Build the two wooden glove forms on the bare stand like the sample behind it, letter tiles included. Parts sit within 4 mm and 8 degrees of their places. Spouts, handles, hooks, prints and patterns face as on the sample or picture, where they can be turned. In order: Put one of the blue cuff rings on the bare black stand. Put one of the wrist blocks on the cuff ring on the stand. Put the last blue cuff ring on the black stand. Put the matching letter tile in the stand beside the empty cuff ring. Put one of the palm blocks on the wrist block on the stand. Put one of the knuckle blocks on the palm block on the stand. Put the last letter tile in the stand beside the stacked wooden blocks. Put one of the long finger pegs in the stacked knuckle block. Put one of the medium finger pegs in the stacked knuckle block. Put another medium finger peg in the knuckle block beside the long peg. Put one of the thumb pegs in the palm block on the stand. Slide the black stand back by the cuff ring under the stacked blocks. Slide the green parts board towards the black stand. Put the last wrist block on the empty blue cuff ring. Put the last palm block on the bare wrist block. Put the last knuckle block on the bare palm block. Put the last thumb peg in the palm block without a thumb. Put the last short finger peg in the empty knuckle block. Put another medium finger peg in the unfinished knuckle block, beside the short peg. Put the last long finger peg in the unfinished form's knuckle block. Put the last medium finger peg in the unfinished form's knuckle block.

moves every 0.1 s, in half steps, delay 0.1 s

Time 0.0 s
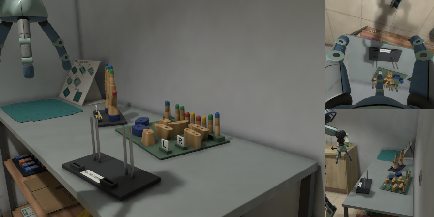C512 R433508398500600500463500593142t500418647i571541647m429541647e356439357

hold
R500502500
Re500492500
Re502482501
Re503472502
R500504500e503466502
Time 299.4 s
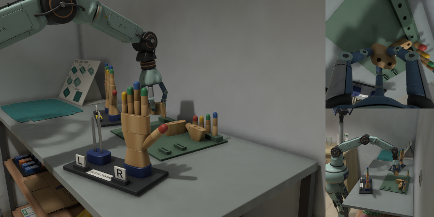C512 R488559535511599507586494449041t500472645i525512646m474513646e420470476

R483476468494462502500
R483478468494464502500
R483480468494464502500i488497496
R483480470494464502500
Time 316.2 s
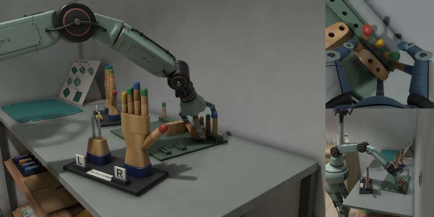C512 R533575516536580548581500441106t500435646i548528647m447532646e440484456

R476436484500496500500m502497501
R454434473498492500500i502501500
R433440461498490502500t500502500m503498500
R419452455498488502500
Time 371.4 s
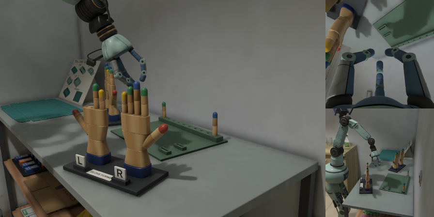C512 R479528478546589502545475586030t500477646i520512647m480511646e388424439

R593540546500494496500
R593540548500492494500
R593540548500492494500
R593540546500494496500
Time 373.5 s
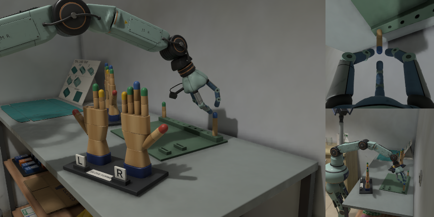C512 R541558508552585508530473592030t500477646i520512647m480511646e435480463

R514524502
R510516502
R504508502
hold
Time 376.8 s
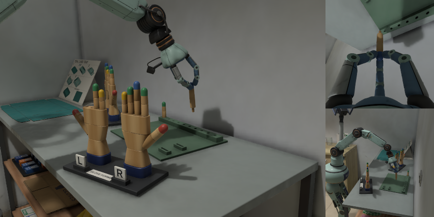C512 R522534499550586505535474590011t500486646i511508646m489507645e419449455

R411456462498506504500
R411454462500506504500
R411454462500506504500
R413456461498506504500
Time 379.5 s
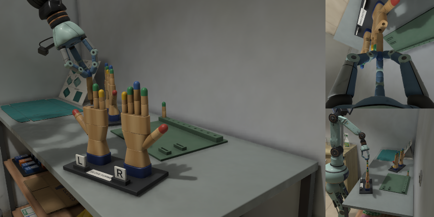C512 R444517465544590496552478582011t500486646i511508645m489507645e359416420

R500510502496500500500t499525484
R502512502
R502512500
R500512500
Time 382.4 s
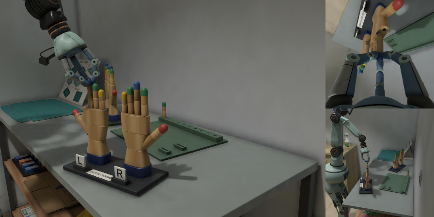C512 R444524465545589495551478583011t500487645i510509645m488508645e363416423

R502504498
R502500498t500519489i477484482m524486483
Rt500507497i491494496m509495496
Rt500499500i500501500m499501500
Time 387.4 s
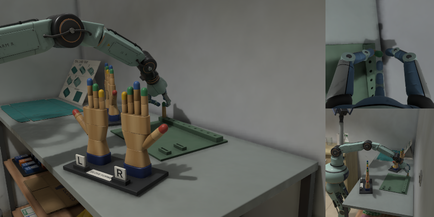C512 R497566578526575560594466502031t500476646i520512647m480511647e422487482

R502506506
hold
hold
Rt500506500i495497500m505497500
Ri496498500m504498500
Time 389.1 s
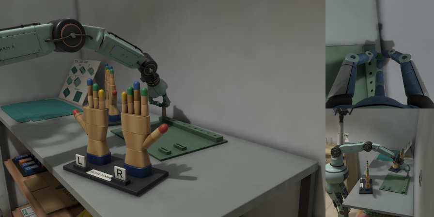C512 R497567579526575561594466502014t500484646i513508646m487507646e423491483

R500484500t500515492i482489488m518489488
R500468498t500524486i472483478m528484478
R498458494t500526484i470482475m530483475
R492454486498496500500
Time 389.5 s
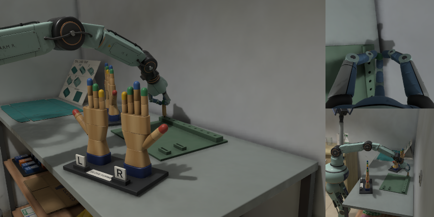C512 R497563579526575561594466502013t500485645i512507645m488507645e422488483

R481452464494488500500m530482475
R471452438490480500500i472482477
R463456421488476498500
R457460415486472498500
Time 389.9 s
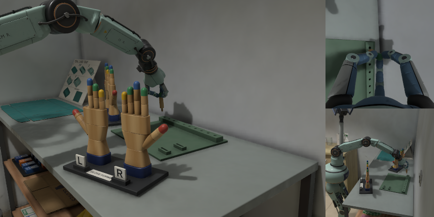C512 R494555573522577560594466509012t500485645i511507645m488507645e421474478

R454462411486470500500
R456464409488468500500
R456464407488468502500
R456464409488468502500
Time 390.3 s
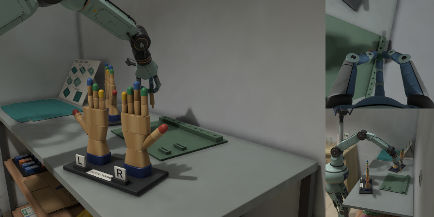C512 R484545552510582556588466534012t500485645i511507645m488507645e416456467

R456466411490468502500
R454466411492468502500
R454466409492468502500
R456464409494466502500
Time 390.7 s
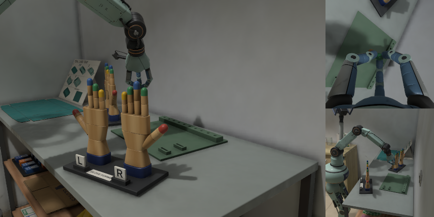C512 R475538535499586552579469553012t500485645i511507645m488507645e411443457

R456464411496466504500i473482478
R456466411496466504500
R456466409496468504500
R456466409496468504500
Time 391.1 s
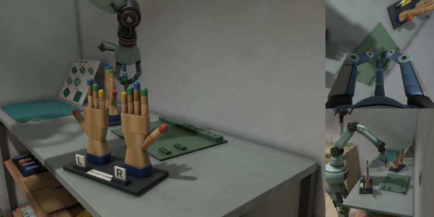C512 R463530513484587546562472574012t500485645i511507645m488507645e405434447

R456466409498466504500
R456466409500466506500
R456466411502466506500
R456468411502466506500
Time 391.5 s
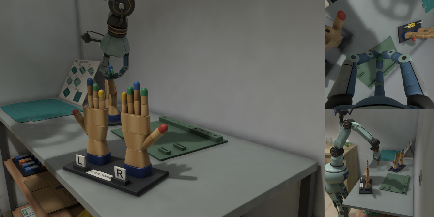C512 R453522493472587541543474586012t500485645i511507645m488507645e399428438

R456472411502468508500
R461482415504470508500
R469504435504476506500
R479522456502484504500i474481478
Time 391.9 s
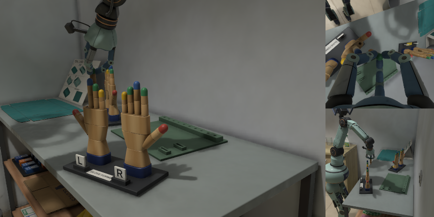C512 R443516474459584536523472593012t500485645i511507645m488507645e394424432

R490526478500490502500
R498522492
hold
R500504500
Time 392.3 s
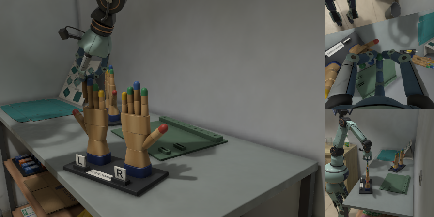C512 R440521468455583533516471594012t500485645i511507645m488507645e395425431

hold
R500500500
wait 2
R500502502496500500500
R500506504494500498500
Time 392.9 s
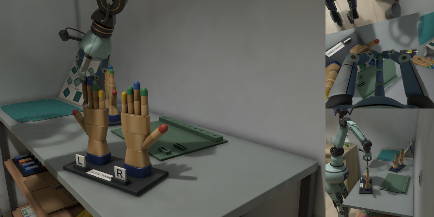C512 R440521468455583533516471594012t500485645i511507645m488507645e395425431

R500510504
R498512502
R500512500
R500512500t499526483i474481479
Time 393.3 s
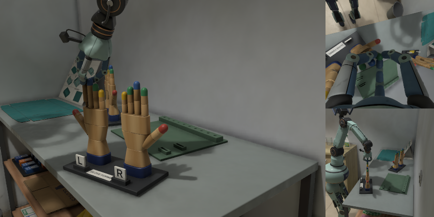C512 R440523468456584531516474595012t500485645i511507645m488507645e396425432

R500512500
R500512500
hold
hold
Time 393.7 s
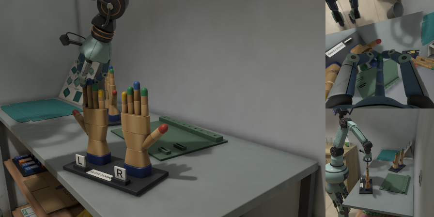C512 R440525468456584531516474595011t500486645i511507645m488507645e397426432

hold
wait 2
R498512500
R498520500
R500522500t499525484m529480475
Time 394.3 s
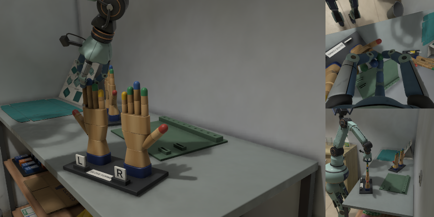C512 R440526468456584531516474595011t500486645i511507645m489507645e397426432

R500522500
R498522500
R498522500t500524485i470483476m530482476
R500522500
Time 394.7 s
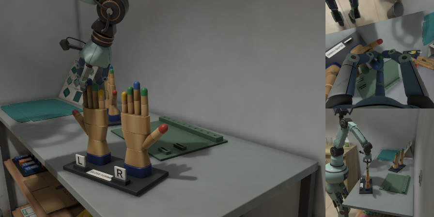C512 R440528468456584531516473595012t500486645i512507645m489508645e398426432

hold
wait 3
R500514502
R500508502
R500504502
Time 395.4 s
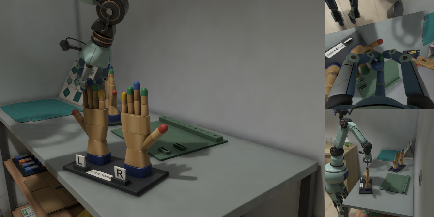C512 R440528468456584531516473595012t500487644i512508645m489509645e398426432

R500500502t500518490i476485483m523485483
R500498502t500506497i491495496m509495495
R500500500t500499500i501501500m500501500
Rt500498499i503502500m498502500
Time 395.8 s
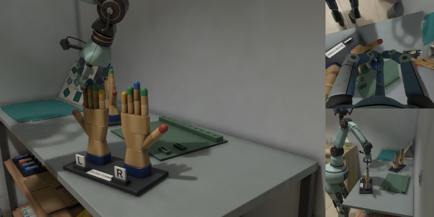C512 R440528468456584531516474595013t500486645i512508645m488508645e398426432

Rt500498499i503502500m498502500
hold
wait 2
R500498500
R502486500
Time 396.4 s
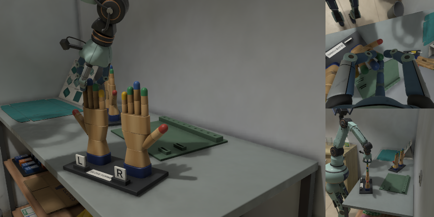C512 R440528468456584531516474595019t500483644i515510645m486511646e398426432

R502472498
R502458494
R502446492t500493501i506503500m493503500
R494438490t500481502i516509501m483508501
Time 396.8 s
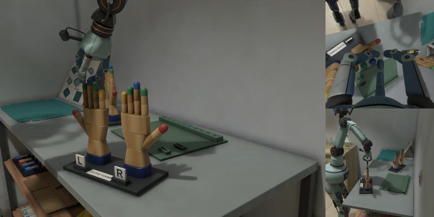C512 R441520467456584531516474595020t500483644i515510645m486511646e395425431

R486430486t500481502i516508501m483508501
R480420484t500486501m487506501
R478416482
R480424484i503501500
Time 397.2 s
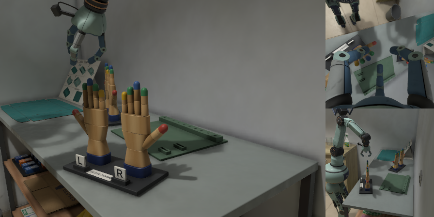C512 R438504464456585531516474595056t500464646i531518646m469518647e386421429

R484442488
R490462494
R496478496
hold
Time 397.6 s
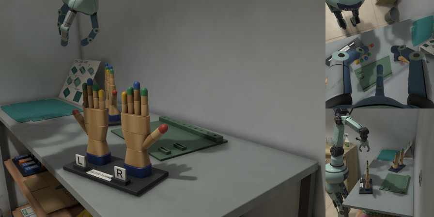C512 R435492462456585531516474595059t500463646i533519646m468519647e379419427

R500498500
hold
hold
hold
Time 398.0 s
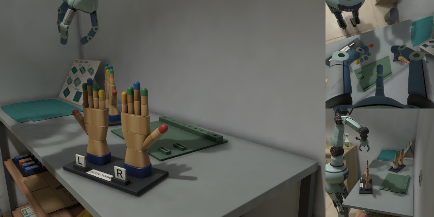C512 R434492462456584531516474595059t500463646i533519646m468519647e379419426

hold
hold
hold
hold
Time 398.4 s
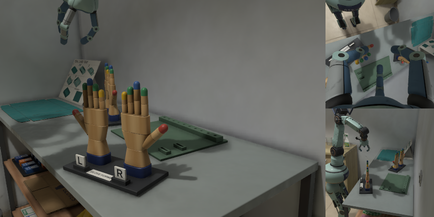C512 R434492462456584531516474595059t500463646i533519646m468519647e379419426

done
